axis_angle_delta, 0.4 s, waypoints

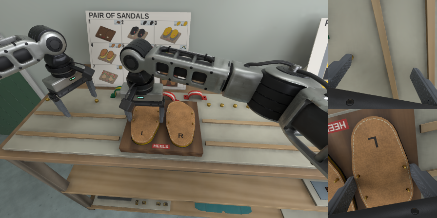R 436 80 57, -1 0 -100, 0 100 0, 91. L 481 308 67, -1 0 -100, -90 44 1, 102. Base. Head 3 46. Camera 121 4 426, 69 4 -72, 5 -100 0

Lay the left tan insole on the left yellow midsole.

right position: 0.0 0.0 0.0; rotation: 1.00 0.07 0.00 0.5; gripper: 10.2
left gripper: 3.6
base: 0.0 0.0 0.0
head: -0.1 -0.1
